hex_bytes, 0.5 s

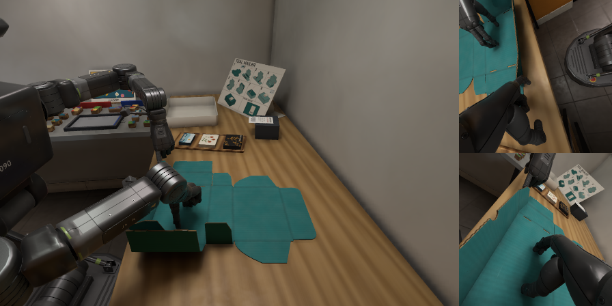R -140 522 538, 0 100 1, 15 -1 99, 72, tips 15 1 124, 24 87 126, 6 89 125, -10 41 63, -21 40 57. L -279 490 828, -22 87 45, -37 -50 78, 51, tips 16 -19 106, 26 -128 106, 6 -44 74, -10 -40 66, -21 -39 59. Base. Camera 539, 0 51 86, 100 1 0

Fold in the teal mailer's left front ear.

80080080080080080067A8018008098008057FE80080280A8008017E67FB7FF7E46C36735C58008008006B08008008007EA7977C3800800800800800800800800800800800800
